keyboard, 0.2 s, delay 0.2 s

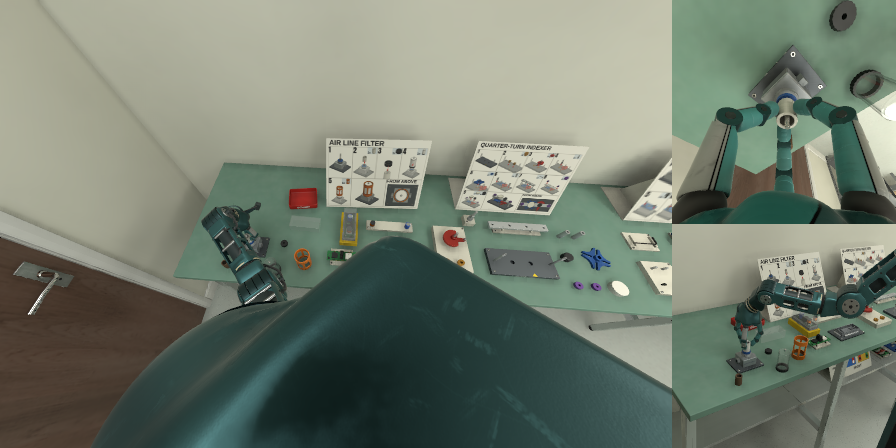R -346 775 393, 0 100 0, 19 1 -98, 22, tips 0 -16 152, 19 11 152, -18 10 152. Base. Camera 1718, 0 87 50, 100 0 0

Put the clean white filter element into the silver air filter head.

> r9 z15 thumb 0 -9 0 index 6 3 0 middle -6 3 0
